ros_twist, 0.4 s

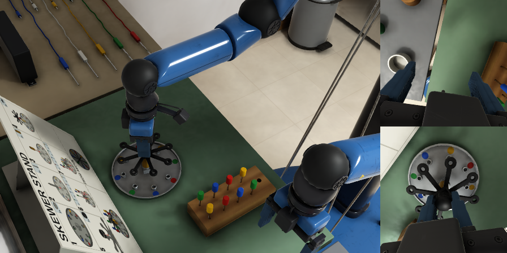R 647 -212 101, 1 0 -100, -63 -78 0, 28. L 562 161 131, 17 0 -99, 0 -100 0, 94. Base. Camera 970 361 954, -40 -50 -77, -80 59 3

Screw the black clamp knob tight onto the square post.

right_twist: {linear: {x: 0.000, y: 0.000, z: 0.009}, angular: {x: 0.01, y: 0.01, z: 0.00}}
right_gripper: {position: 0.040}
left_twist: {linear: {x: 0.000, y: 0.000, z: 0.000}, angular: {x: 0.00, y: 0.00, z: 0.00}}
left_gripper: {position: 0.094}
cmd_vel: {linear: {x: 0.000, y: 0.000}, angular: {z: 0.000}}
